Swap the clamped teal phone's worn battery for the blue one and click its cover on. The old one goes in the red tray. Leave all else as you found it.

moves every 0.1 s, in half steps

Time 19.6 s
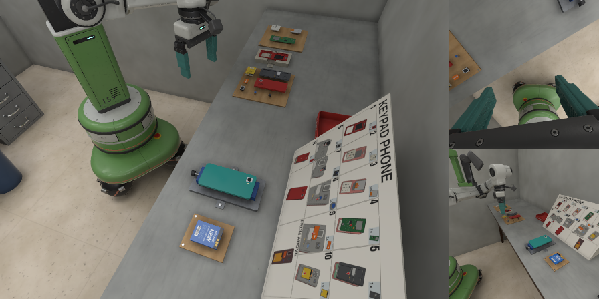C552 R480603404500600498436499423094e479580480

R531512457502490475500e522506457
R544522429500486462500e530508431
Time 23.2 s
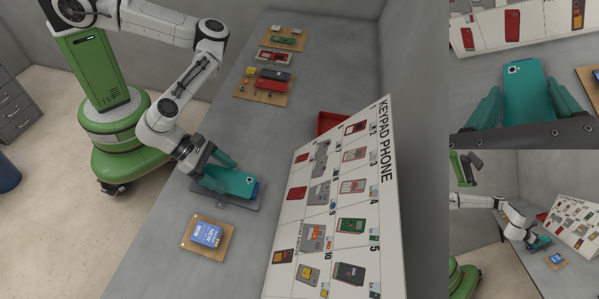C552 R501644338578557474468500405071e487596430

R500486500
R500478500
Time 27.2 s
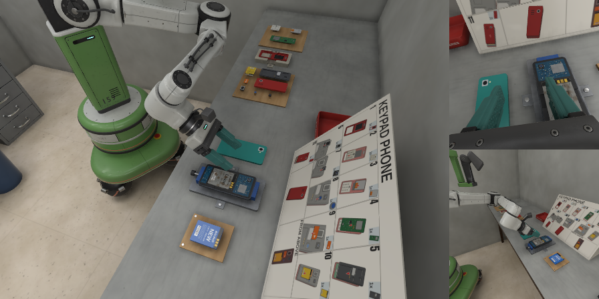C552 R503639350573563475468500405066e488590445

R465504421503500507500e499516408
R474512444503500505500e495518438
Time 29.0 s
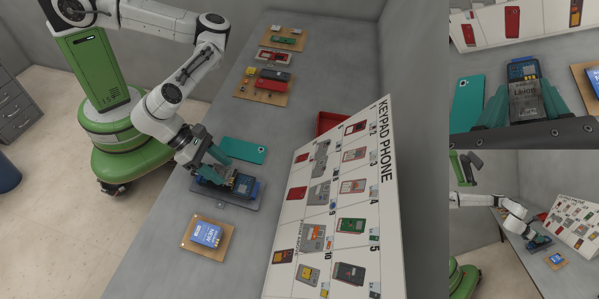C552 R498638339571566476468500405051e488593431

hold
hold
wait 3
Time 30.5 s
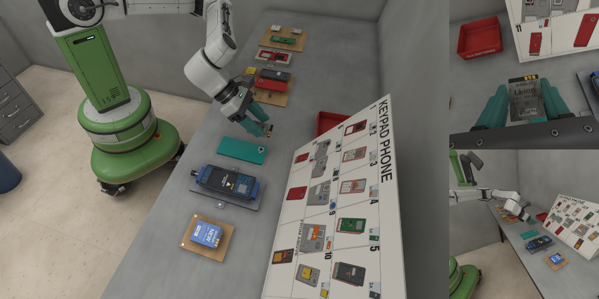C552 R527633376570567476468500405051e482583473

R597496556
R603498549
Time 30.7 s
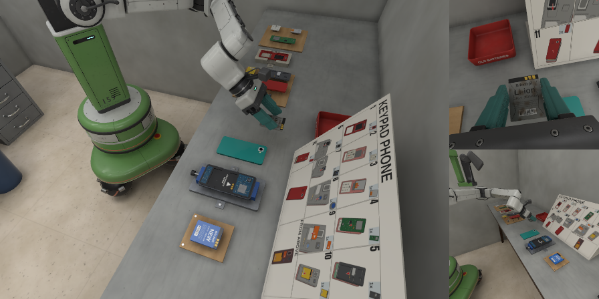C552 R538633383570568476468500405051e480581477

R608502538
R610504528500500500500e505514487
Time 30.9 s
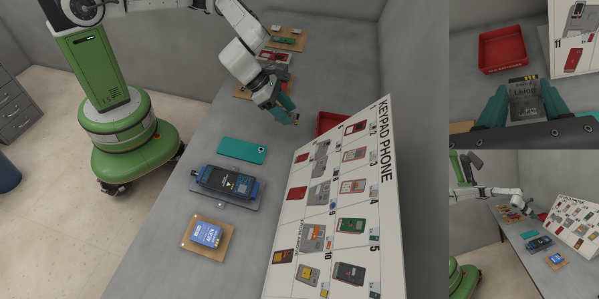C552 R549633387569568476468500405051e480580478

R611506514e512518470
R611508506500500500500e520512453
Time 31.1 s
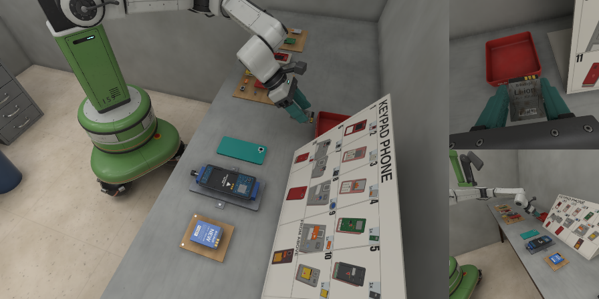C552 R561634389569568476468500405051e481582475

R610510495e526506437
R606512490500500500500e527512426
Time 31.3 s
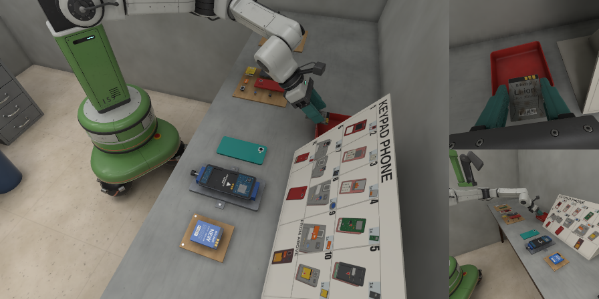C552 R573635389569569477468500405051e484583469

R589510487
R567508487500500500500
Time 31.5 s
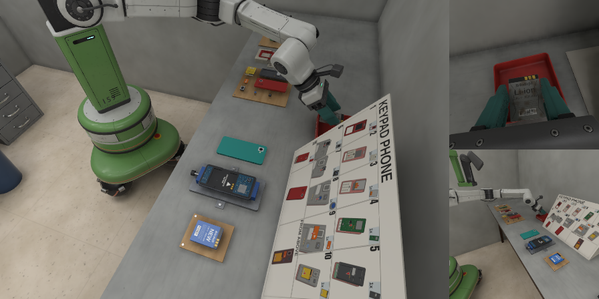C552 R583636388569569477468500405051e486584462

R534506488
R510502493
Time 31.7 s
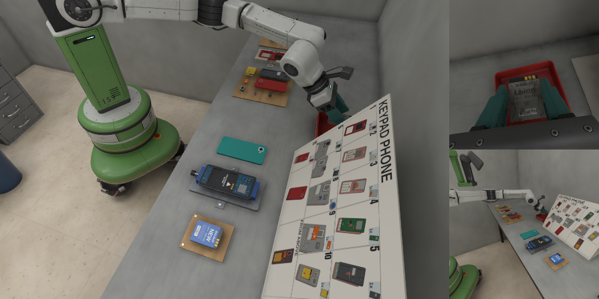C552 R587637387569569477468500405051e487585457

hold
hold
hold
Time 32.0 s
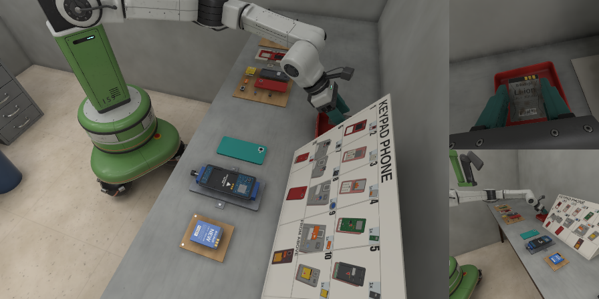C552 R587637387569569477468500405051e487585457

hold
R499498498
hold
R499498498
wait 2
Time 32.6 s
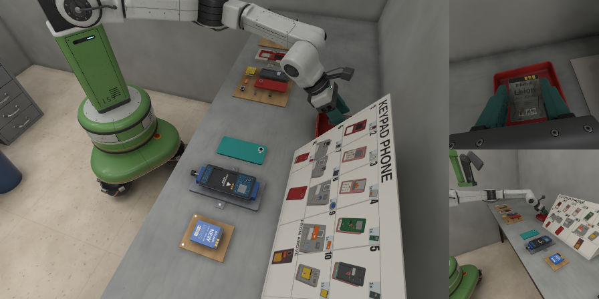C552 R587637386569569477468500405051e487585457

R511518495
R520540491
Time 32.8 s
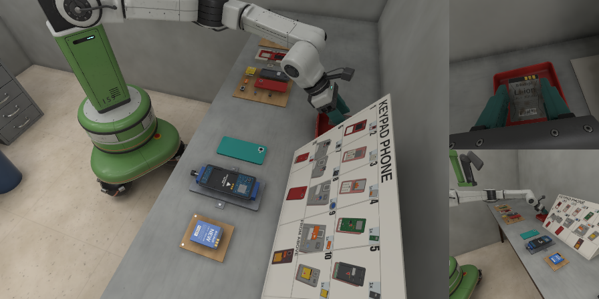C552 R588638386569569477468500405051e487586455

R515556491
R505556497
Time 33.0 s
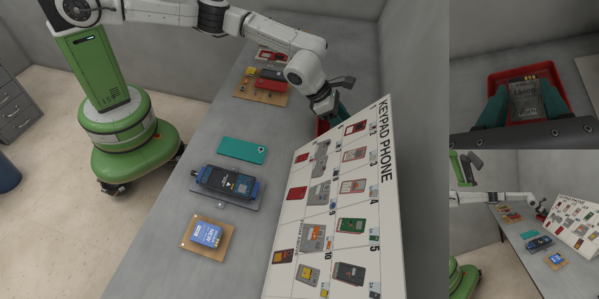C552 R590642385568569476468500405051e487589451

R500544500
R500528500
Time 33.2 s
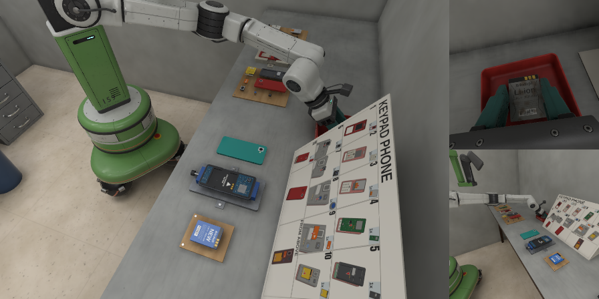C552 R590649385569569477468500405051e487592450

R500512500
hold
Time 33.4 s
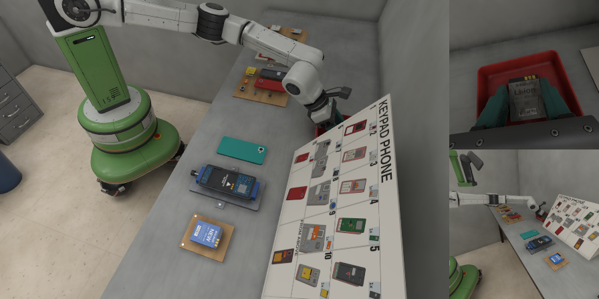C552 R590651385569569476468500405051e487593450

hold
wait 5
R501500502500500500510
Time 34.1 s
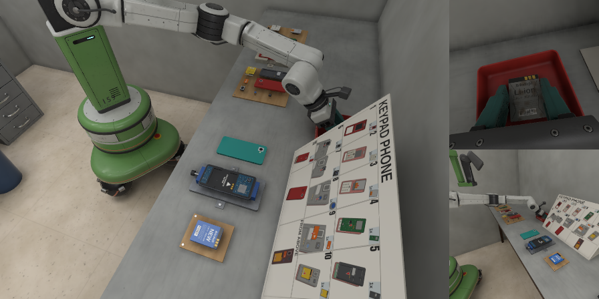C552 R590651385569569476468500405051e487593450

hold
hold
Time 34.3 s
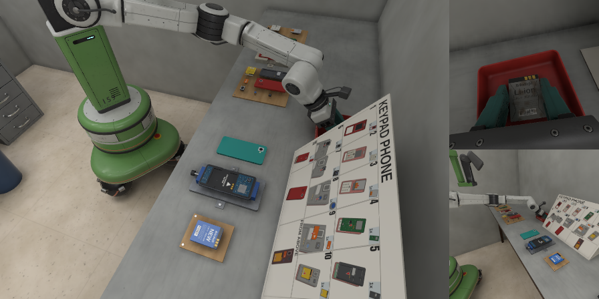C552 R590651385569568476468500405051e487593450

hold
hold
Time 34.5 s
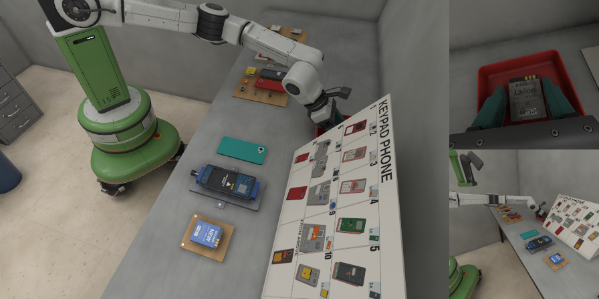C552 R590651385569569476468500405061e487593450

hold
R499484498
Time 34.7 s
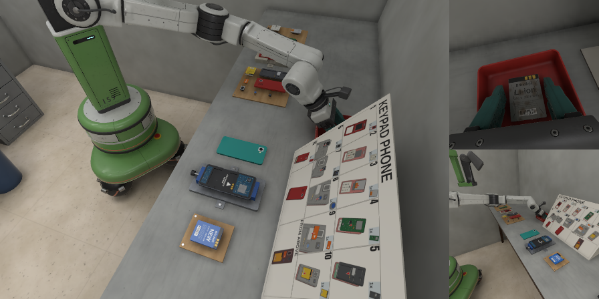C552 R590651385569569476468500405061e487593450

R498458501
R490432502e504460527
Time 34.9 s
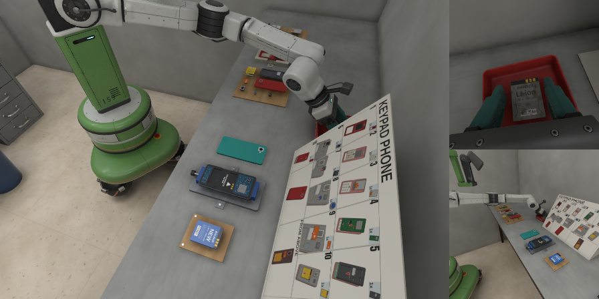C552 R590645385569568476468500405061e487591451

R473416504e502448543
R446424508
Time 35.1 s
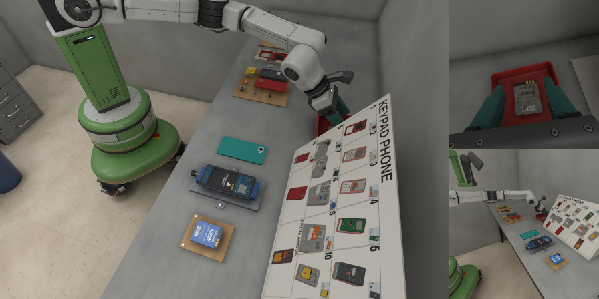C552 R586636386569568476468500405061e487586455

R416454513501500497500
R397480515500500496500
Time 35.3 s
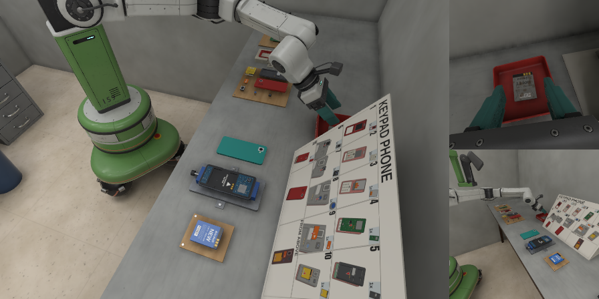C552 R577633387570567477468501405061e486582463

R389492512498500496500
R388494506498500496500
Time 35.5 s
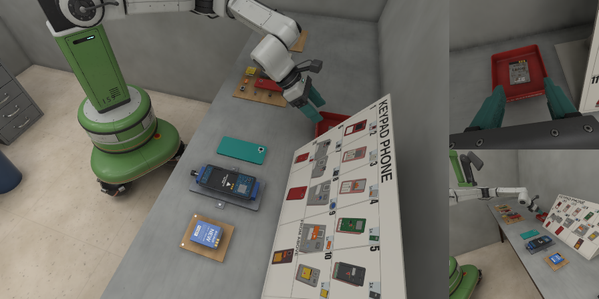C552 R565632388571566476468500405061e483582472

R386496498498500496500
R388496488498500496500
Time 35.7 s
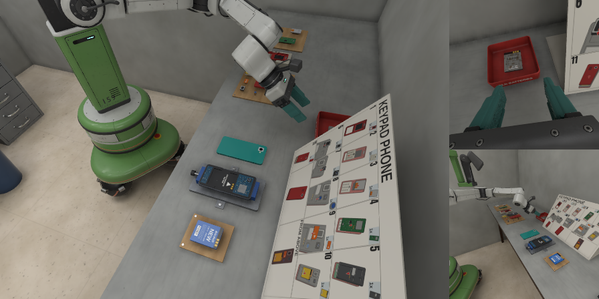C552 R553631388572565476468500405061e480582478

R391498478
R392500467498500496500
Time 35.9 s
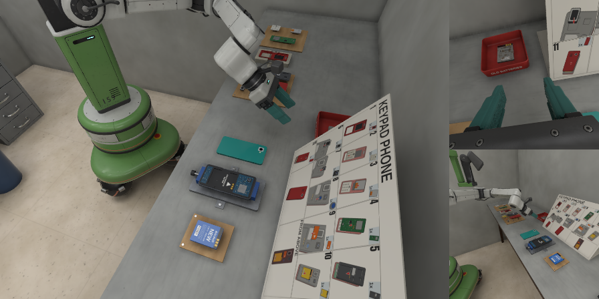C552 R542631386573564475468500405061e479583480

R396502456498500496500
R401502445498500496500
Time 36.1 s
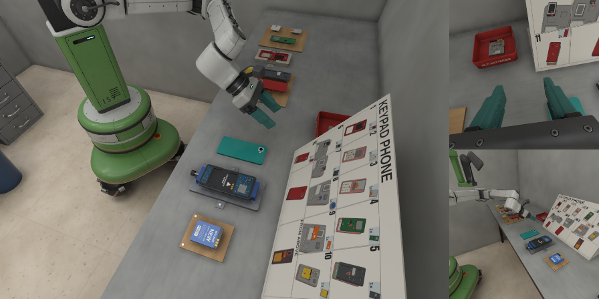C552 R531631381574562475468500405061e479585479

R410504434
R416504424498500496503
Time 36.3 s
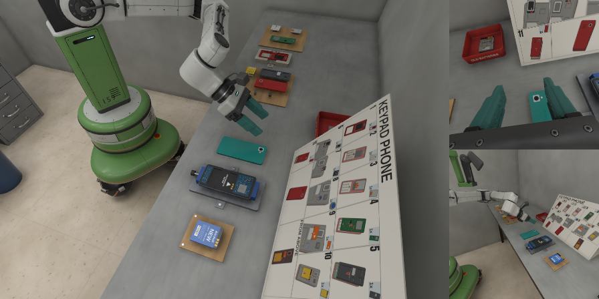C552 R522631374575562475468500405061e481587473

R424506418
R432508412498500496500
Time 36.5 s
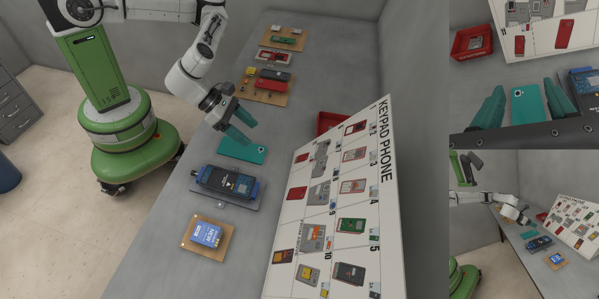C552 R514632365575561474468500405061e484589464

R441508406
R445510402501500497500e514528383
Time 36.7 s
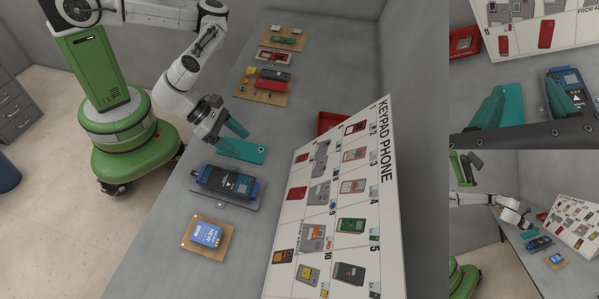C552 R508633355576560474468500405064e487592453

R449510400501500497500e506526380
R451510399498500496500
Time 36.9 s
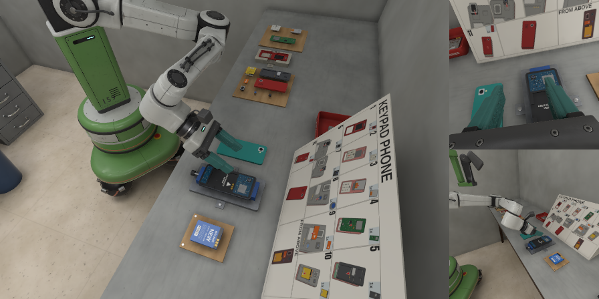C552 R503634344577559474468501405064e487595441

R454510398
R454510398499500498503
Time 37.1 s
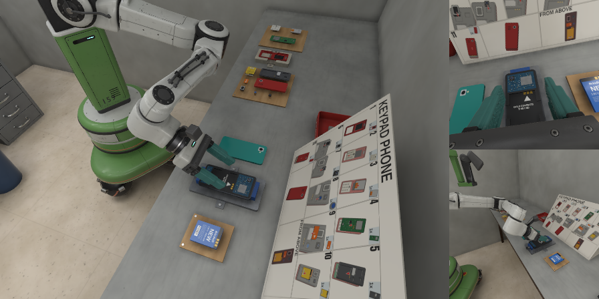C552 R498636333577558474468500405064e487596428

R454508398498500496500
R453508400498500496504
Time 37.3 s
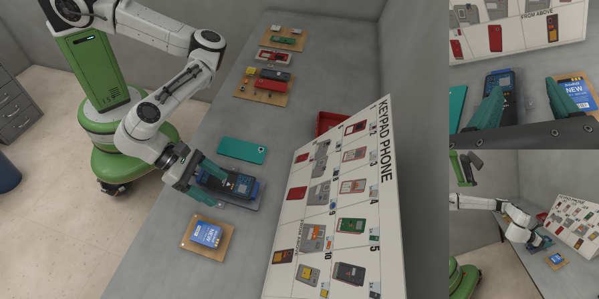C552 R494636322578557474468500405068e485597416

R453510400
R458510411499500498500
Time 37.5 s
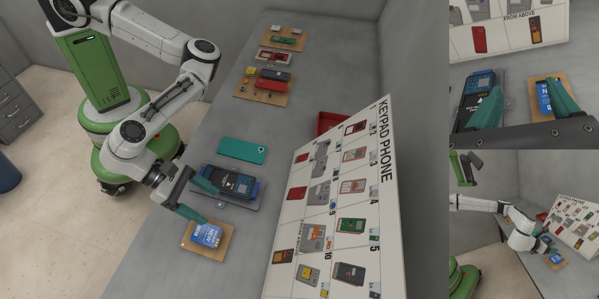C552 R489638312578557474469500405068e481598405

R466506428
R478502453499502498500
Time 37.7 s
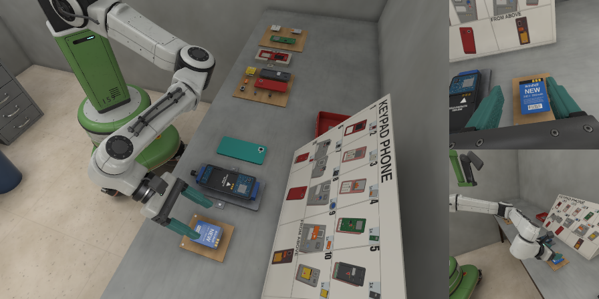C552 R486638305579556474469500405068e477599396

R491500480
hold
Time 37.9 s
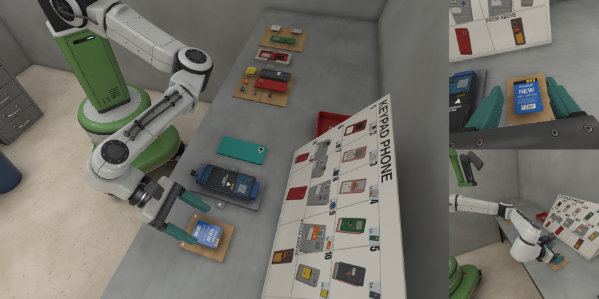C552 R485638304579556474468500405068e476599394

hold
R500500500
R502502499500500500497
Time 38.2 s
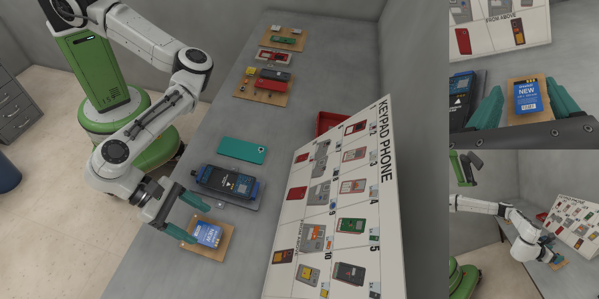C552 R485638304579556473468500405068e476599394

R510512498
R520524495
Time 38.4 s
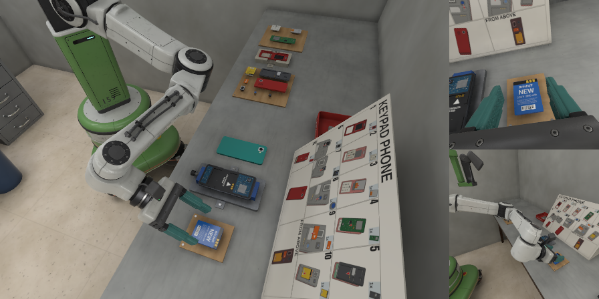C552 R486639304579556474468500405068e476599394

R522530494
R515530495
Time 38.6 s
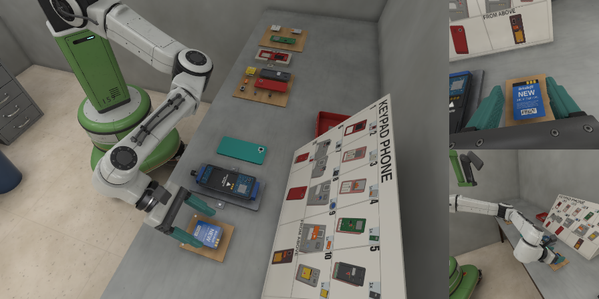C552 R488643303579556474468500405065e476600395

R508528498
R503524501
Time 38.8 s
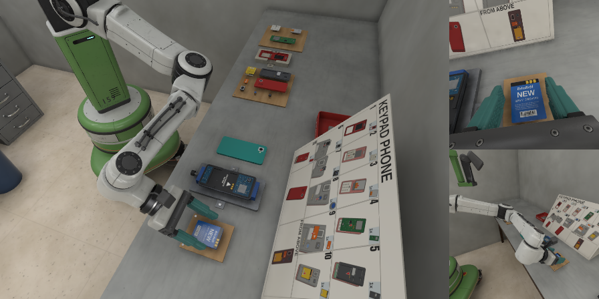C552 R489646303579556474468500405065e475602395

R500514500
hold
